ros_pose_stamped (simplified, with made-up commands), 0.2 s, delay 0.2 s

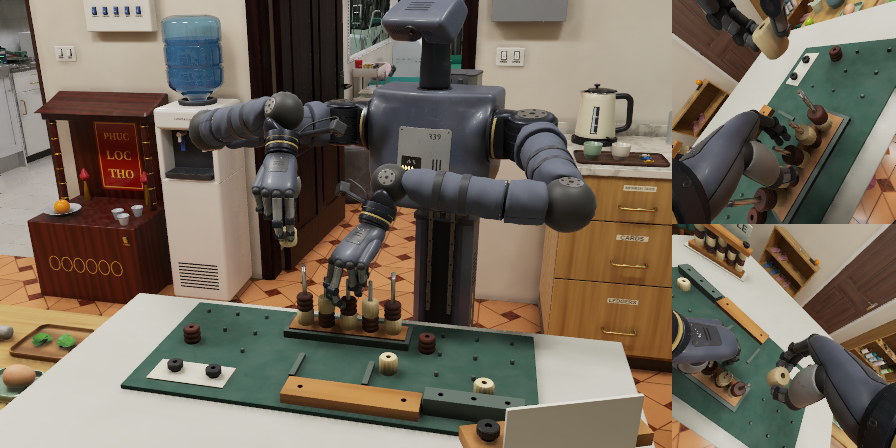R 555 -112 221, 1 0 -100, 94 34 1, 25, tips 15 26 124, 24 66 125, 6 65 125, -10 43 56, -22 42 51. L 517 -12 94, 0 0 -100, -96 29 0, 40, tips 15 -18 125, 24 -73 125, 7 -73 126, -10 -42 58, -22 -41 53. Base. Camera 1493 432 630, -85 -40 -35, -43 90 -2
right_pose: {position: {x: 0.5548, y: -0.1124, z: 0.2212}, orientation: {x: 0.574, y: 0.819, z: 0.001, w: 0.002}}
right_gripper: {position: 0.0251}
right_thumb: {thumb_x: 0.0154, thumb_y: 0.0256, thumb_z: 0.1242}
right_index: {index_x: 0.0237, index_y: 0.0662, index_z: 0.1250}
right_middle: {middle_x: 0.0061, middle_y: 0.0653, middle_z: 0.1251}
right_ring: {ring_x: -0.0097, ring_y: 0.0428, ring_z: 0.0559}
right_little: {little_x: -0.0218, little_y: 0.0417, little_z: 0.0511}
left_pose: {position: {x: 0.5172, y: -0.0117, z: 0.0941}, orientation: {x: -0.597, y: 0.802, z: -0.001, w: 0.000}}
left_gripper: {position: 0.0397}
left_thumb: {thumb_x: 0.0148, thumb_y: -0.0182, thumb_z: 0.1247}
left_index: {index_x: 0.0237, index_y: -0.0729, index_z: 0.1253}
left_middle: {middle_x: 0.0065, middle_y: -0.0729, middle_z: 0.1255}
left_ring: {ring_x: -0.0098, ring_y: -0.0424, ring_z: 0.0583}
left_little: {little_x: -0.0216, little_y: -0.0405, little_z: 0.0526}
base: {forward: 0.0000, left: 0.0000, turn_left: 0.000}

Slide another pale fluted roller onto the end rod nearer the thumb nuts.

right_pose: {position: {x: 0.5306, y: -0.0946, z: 0.2185}, orientation: {x: 0.565, y: 0.825, z: 0.001, w: -0.002}}
right_gripper: {position: 0.0106}
right_thumb: {thumb_x: 0.0164, thumb_y: 0.0396, thumb_z: 0.1210}
right_index: {index_x: 0.0227, index_y: 0.0596, index_z: 0.1232}
right_middle: {middle_x: 0.0060, middle_y: 0.0586, middle_z: 0.1232}
right_ring: {ring_x: -0.0097, ring_y: 0.0431, ring_z: 0.0558}
right_little: {little_x: -0.0213, little_y: 0.0409, little_z: 0.0513}
left_pose: {position: {x: 0.5360, y: 0.0120, z: 0.1501}, orientation: {x: -0.571, y: 0.821, z: -0.002, w: 0.001}}
left_gripper: {position: 0.0478}
left_thumb: {thumb_x: 0.0149, thumb_y: -0.0144, thumb_z: 0.1247}
left_index: {index_x: 0.0237, index_y: -0.0779, index_z: 0.1253}
left_middle: {middle_x: 0.0065, middle_y: -0.0779, middle_z: 0.1256}
left_ring: {ring_x: -0.0098, ring_y: -0.0410, ring_z: 0.0643}
left_little: {little_x: -0.0214, little_y: -0.0396, little_z: 0.0582}
